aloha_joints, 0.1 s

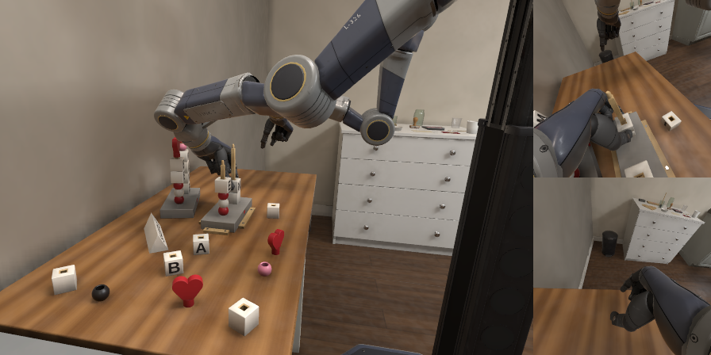R joints 33 15 -36 92 -34 -98 114, 465 -375 122, 38 -15 -91, -36 -93 0, 27, tips 15 17 124, 15 76 126, 6 43 74, -10 40 66, -21 39 60. L joints -7 52 -30 28 67 -84 -68, 491 -40 78, -39 -1 -92, -1 100 -1, 14, tips 15 -26 124, 15 -66 125, 7 -45 63, -10 -42 56, -22 -42 51. Torso joints 666. Base. Camera 262 718 321, 18 -94 -28, -98 -19 2
[-0.123, 0.914, -0.525, 0.496, 1.171, -1.474, -1.179, 0.15, 0.015, -0.026, 0.124, 0.015, -0.066, 0.125, 0.007, -0.045, 0.063, -0.010, -0.042, 0.056, -0.022, -0.042, 0.051, 0.581, 0.269, -0.624, 1.606, -0.601, -1.713, 1.998, 0.29, 0.015, 0.017, 0.124, 0.015, 0.076, 0.126, 0.006, 0.043, 0.074, -0.010, 0.040, 0.066, -0.021, 0.039, 0.060, 0.666, 0.000, 0.000, 0.000]

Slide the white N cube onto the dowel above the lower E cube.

[-0.126, 0.913, -0.524, 0.487, 1.170, -1.465, -1.188, 0.14, 0.015, -0.025, 0.124, 0.015, -0.067, 0.125, 0.007, -0.045, 0.063, -0.010, -0.042, 0.056, -0.021, -0.041, 0.051, 0.580, 0.269, -0.624, 1.605, -0.601, -1.713, 1.998, 0.29, 0.015, 0.017, 0.124, 0.015, 0.076, 0.126, 0.006, 0.043, 0.074, -0.010, 0.040, 0.066, -0.021, 0.039, 0.060, 0.666, 0.000, 0.000, 0.000]
